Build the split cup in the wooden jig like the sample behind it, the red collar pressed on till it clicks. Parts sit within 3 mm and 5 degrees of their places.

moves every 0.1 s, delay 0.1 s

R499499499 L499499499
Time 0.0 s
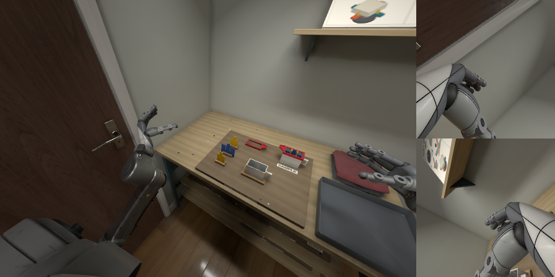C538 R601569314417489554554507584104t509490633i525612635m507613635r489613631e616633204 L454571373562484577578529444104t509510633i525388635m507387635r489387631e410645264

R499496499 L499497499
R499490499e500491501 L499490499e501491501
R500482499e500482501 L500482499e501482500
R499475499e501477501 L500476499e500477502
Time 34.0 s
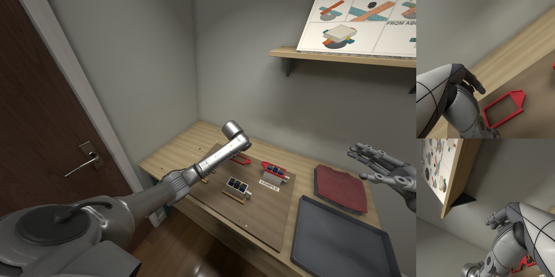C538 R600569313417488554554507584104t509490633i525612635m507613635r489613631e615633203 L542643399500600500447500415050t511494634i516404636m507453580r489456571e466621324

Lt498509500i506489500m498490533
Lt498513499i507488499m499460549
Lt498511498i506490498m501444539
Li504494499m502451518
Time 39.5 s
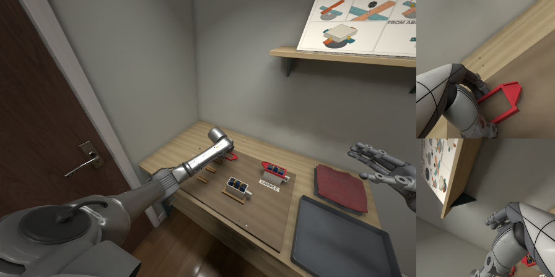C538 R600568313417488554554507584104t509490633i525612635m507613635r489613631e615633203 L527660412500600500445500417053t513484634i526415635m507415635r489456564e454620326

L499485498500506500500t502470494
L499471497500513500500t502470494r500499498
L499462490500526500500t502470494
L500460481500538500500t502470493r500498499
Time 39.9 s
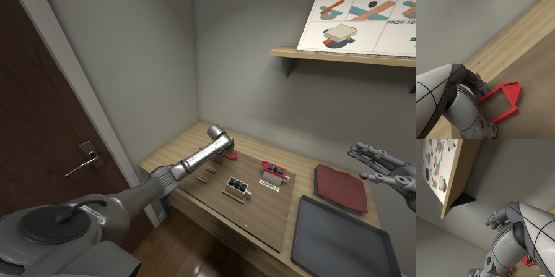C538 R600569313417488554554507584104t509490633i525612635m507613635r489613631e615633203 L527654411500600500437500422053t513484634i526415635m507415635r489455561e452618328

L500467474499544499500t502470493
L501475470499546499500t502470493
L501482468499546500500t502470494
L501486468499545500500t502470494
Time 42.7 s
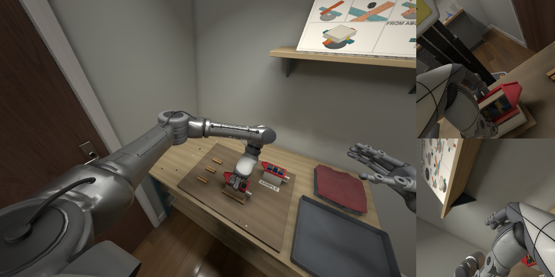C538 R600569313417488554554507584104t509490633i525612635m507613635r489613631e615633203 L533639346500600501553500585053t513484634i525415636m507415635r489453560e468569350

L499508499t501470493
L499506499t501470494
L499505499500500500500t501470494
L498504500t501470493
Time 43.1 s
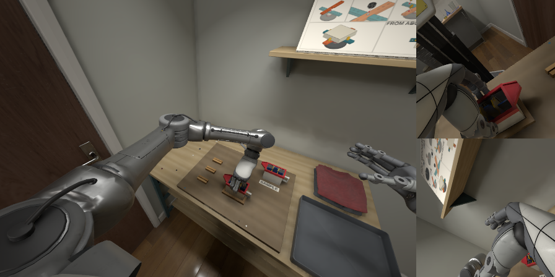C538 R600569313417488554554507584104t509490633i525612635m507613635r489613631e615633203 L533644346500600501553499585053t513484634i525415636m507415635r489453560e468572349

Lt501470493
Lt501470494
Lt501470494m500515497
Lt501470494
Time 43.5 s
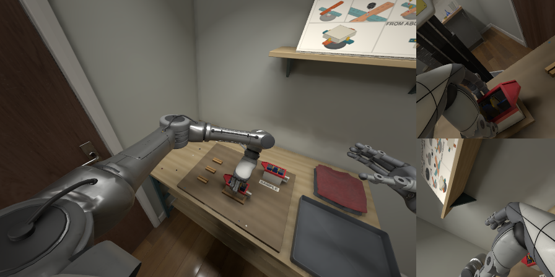C538 R600569314417488554554507584104t509490633i525612635m507613635r489613631e615633203 L533644346500600501553499585053t513484634i525415636m507415635r489453560e468572349

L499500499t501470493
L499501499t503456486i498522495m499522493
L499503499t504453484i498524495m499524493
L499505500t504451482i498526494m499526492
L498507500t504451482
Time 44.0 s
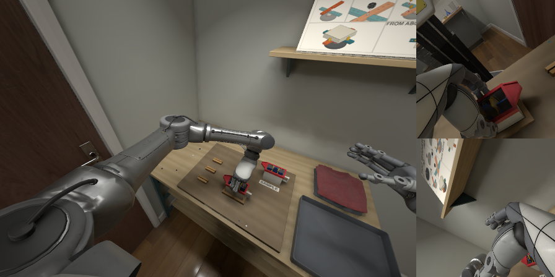C538 R600569314417488554554507584104t509490633i525612635m507613635r489613631e615633203 L533645346500600501553499585052t513483634i525415635m507415635r489453560e468573349

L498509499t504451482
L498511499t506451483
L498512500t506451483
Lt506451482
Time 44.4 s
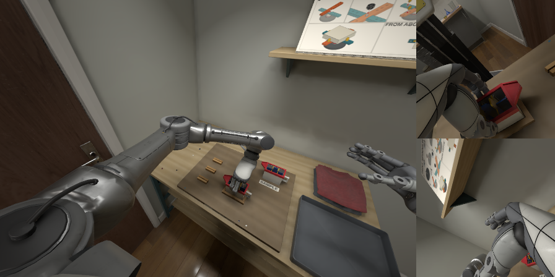C538 R600569314417488554554507584104t509490633i525612635m507613635r489613631e615634204 L533646347500600501553499585052t513484634i526416635m507415635r489453560e469574350

Lt506451482
Lt506451483
Lt506451483
L499508499t504457487i498522496m499522494e504500500
L499504499t504463491i498519497m499519496e502499500
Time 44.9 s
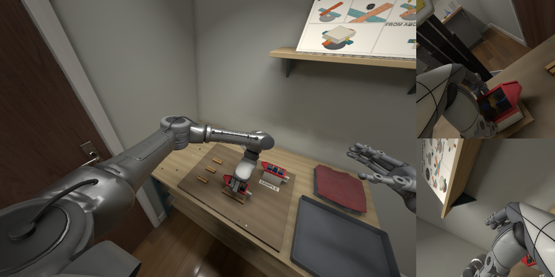C538 R601569314417488554554507584104t509490633i525612635m507613635r489613631e615634204 L533646347500600501553499585052t513484634i526416635m507415635r489453560e469574350

L499500500t503466492i498517497m499517496
L499498500t503469494i499515498m499516497
L499497499t502472495i499514498m499515497
L499496499t502473495
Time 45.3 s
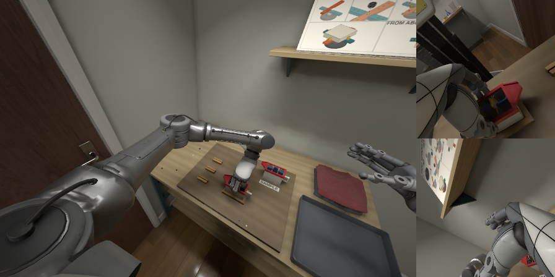C538 R600569314417488554554507584104t509490633i525612635m507613635r489613631e615633203 L533645346500600501553499585053t513484634i526415635m507415635r489453560e468572349

L499496499t502474495i499513498m499514497
Lt502474495
Lt502475496m500513497
Lt502475496i499512499
Lt502476496
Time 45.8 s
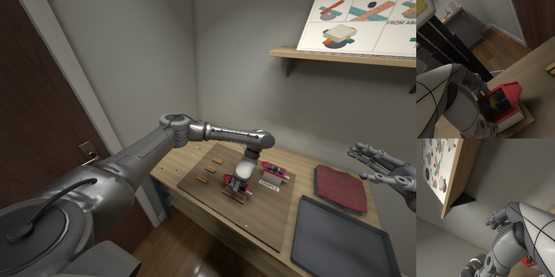C538 R600569313417488554554507584104t509490633i525612635m507613635r489613631e615633203 L533644346500600501553499585053t513485634i526415635m507415636r489453560e468572349

L498500500t502476496
L498502500t502477496i499511498m499512497
Lt501489499i499505499m500506499
Lt500501500i500499500m501500500
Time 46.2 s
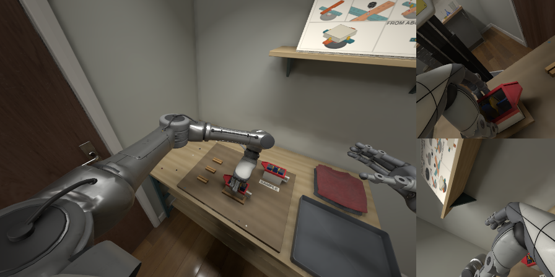C538 R600569313417488554554507584104t509490633i525612635m507613635r489613631e615633203 L533645346500600501553499585054t513485634i526415636m507415635r489453560e468572349

L499500499m500499500
hold
Lt500501500i500499500m500499500
Li500498500m500499500
Lt499505500i500495500m500495500r500501501
Lt499506500i500493500m500492500r500502505
Lm499494500r500503507
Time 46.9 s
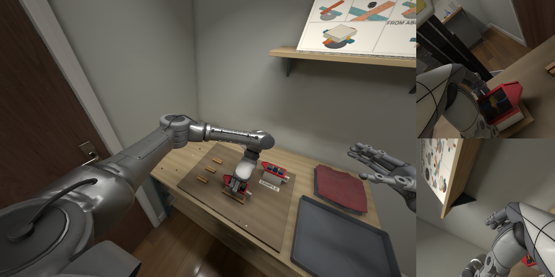C538 R600569313417488554554507584104t509490633i525612635m507613635r489613631e615633203 L533645346500600501553499585064t512490634i526410636m508410636r489454561e468572349

Lr500502507
L499489500r500501505
L499474500r500500504
L493461500500494500500t500499500
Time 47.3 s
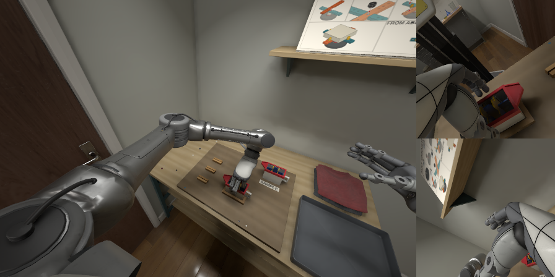C538 R600569313417488554554507584104t509490633i525612635m507613635r489613631e615633203 L533642346500600501553499585071t511493634i526406636m507405636r489457569e468571349

L485455499500486500500e475474508
L474457501500480500500e460474508
L464463502499476500500e449478506
L461472502499478500500e447483502
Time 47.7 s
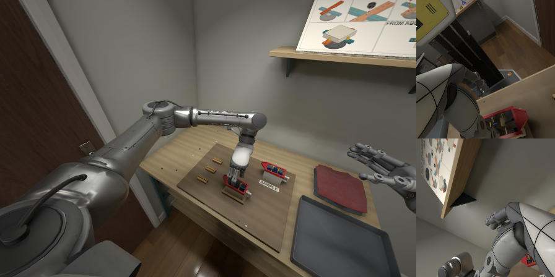C538 R600569313417488554554507584104t509490633i525612635m507613635r489613631e615633203 L525624346500600502533498595071t512493634i526406636m507405636r489456571e456561352

Re501500502 L464478502499484500500e455486499
L475486501499490500500
L489495500
hold
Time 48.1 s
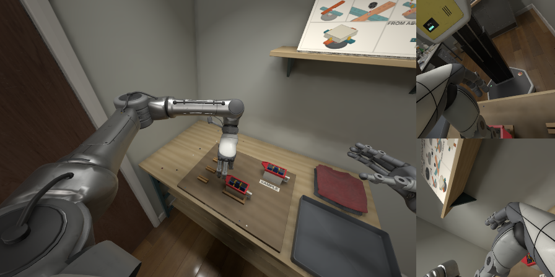C538 R601568314417489554554507584104t509490633i525612635m507613635r489613631e616633203 L513616347500600502512498599071t512492634i526406636m507405636r489456571e438554352

hold
hold
hold
hold
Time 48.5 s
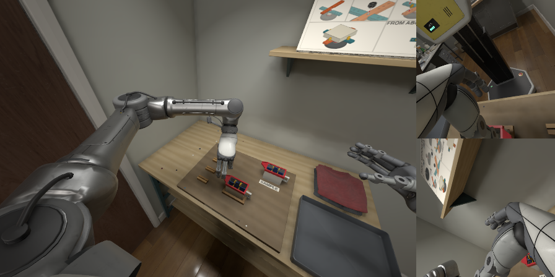C538 R600569313417488554554507584104t509490633i525612635m507613635r489613631e615633203 L513616347500600501512499599071t512492634i526406636m507405636r489456571e437554352

L499499499
hold
hold
hold
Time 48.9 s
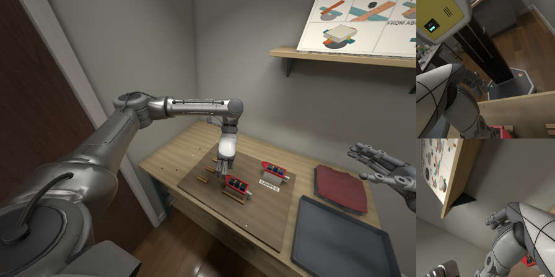C538 R600569313417488554554507584104t509490633i525612635m507613635r489613631e615633203 L513616347500600501512499599071t512492634i526406636m507405636r489456571e437554352

hold
hold
hold
hold
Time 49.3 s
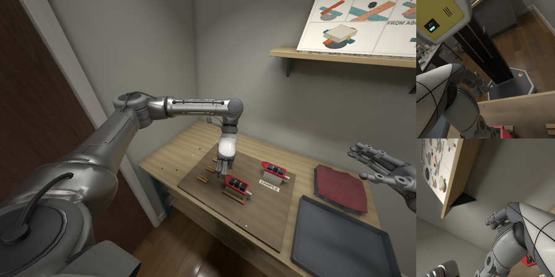C538 R600569313417488554554507584104t509490633i525612635m507613635r489613631e615633203 L513616347500600501512499599071t512492634i526406636m507405636r489456571e437554352

done
